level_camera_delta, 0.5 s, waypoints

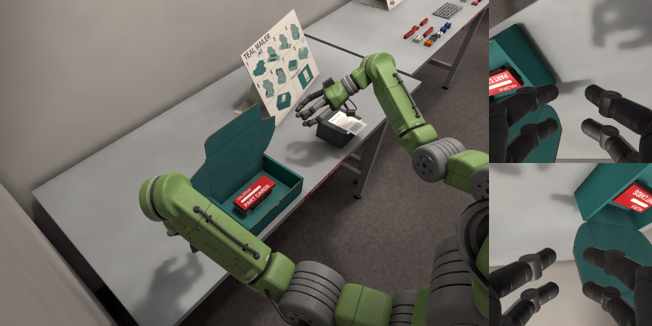R 165 703 851, -79 61 -8, -9 -25 -97, 24, tips 18 -20 146, 18 19 146, -18 19 145, -18 -20 145. L -144 710 476, 1 91 42, -93 16 -32, 23, tips 19 20 146, 18 -19 146, -18 -20 146, -18 19 146. Base. Camera 893, -2 73 68, 100 2 0

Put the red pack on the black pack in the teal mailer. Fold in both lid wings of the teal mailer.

R435496524526446516503t500499501i500502501m500502501r500498501 L451491576565565516502t500501501i500498501m500498501r500502501 B500500500
